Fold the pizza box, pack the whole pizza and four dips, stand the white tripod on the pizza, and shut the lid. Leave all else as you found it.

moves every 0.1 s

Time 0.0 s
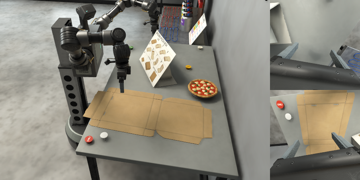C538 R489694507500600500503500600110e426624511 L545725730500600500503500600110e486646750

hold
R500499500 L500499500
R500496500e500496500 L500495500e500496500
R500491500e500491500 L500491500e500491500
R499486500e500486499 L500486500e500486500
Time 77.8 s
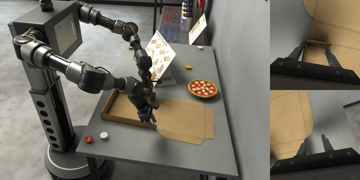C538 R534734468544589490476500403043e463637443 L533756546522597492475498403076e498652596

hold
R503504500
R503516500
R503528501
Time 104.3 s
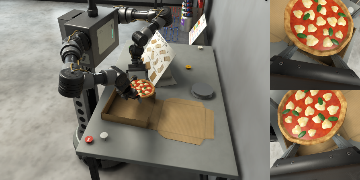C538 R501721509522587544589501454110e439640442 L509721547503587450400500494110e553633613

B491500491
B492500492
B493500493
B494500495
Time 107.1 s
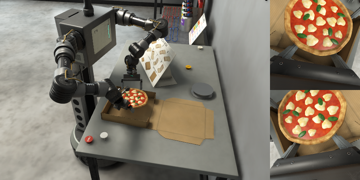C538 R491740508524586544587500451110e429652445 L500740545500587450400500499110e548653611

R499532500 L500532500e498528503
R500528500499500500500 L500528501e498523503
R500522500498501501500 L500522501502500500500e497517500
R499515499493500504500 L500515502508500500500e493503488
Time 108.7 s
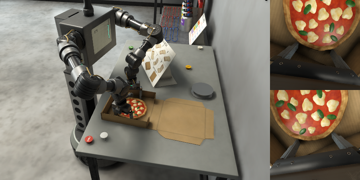C538 R488755503507599512587500451110e453653453 L500755550500599485400500499110e539656597

hold
L500500501
hold
hold
hold
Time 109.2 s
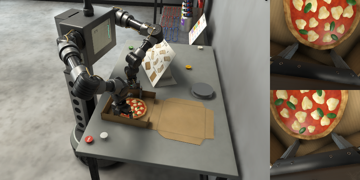C538 R488755503507599512587500451110e452653453 L500755551500599485400500499110e539656597

hold
R499499500
hold
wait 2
R500498500 L500498500
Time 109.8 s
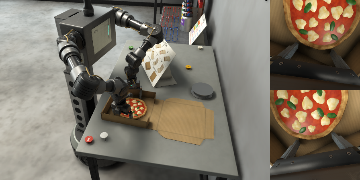C538 R487755503507599512587500451110e452653453 L500755551500599486400500499110e539656597

R500492500e501490501 L500492500e498490498
R500484500e502482501 L500484500e498481498
R500476501e501476500 L500476500e499475499
R499473501e499475499 L499472501e500475500
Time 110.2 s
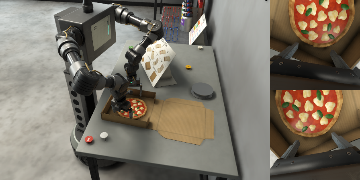C538 R487747503507599512587500451110e452647453 L500747551500599486400500499110e539649597

R500473500e499474499 L500472500e500475500
R500477500e500478500 L501477500e499478499
R500482500e500482500 L501482500e499482499
R501484500e500484500 L500484500501500500500e499484499
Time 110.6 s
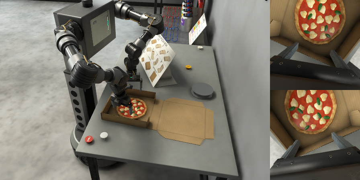C538 R487738503507599512587500451110e452637453 L500738551500599486400500499110e539639597

R500482500e500481500 L500482501e499483499
R500482500e501481500 L500482500e499482500
R500489500e501487501 L500489500e499488500
hold
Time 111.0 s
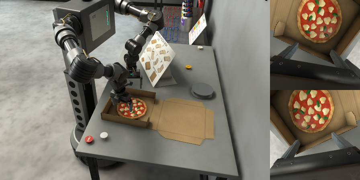C538 R488732503507599512587500451110e452630453 L500732551500599486400500499110e539633596

hold
L500500500
hold
hold
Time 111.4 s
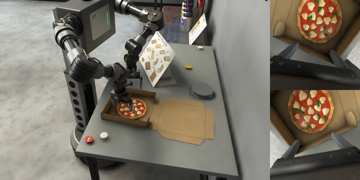C538 R488733503507599512587500451110e452630453 L500733551500599486400500499110e539633596

R487499489501514499462 L514478506499498500462
R474500476502528498500 L528457511499496500500
R467501469503534497500 L535447513499496500500
R468501469503534496500 L533448513499496500500
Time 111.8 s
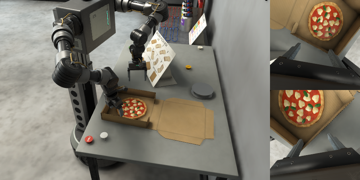C538 R478733493514598511563500422077e436631447 L511716555501599485400500494087e545622605

R468500469502534496500 L534447513500495500500
R469500469502534496500 L535447513500495500500e511454534
R469501470501534496500e442499497 L536447513500496500500
R469501470501534496500e443501502 L535448514499496500500
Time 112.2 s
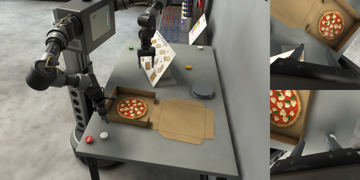C538 R465733480524597504518500402072e410632443 L526694561502599484401500488072e550604619

R469500470500534496500e444501504 L536451516499495500500
R468501469500535496500 L537459519499494500500
R469501470499534496500 L540467523499492499500
R469501470498534496500 L543475527499491499500
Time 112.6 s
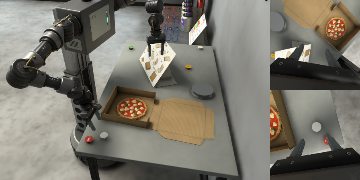C538 R452734467529595490468500405072e389632446 L541678569504598482402500478072e552592636

R469501469498534496500 L546484533498489500500
R472503472498531497500 L547492537498488500500
R482512482498520498500 L549496539498487499500
R494523492 L550499540498487499500
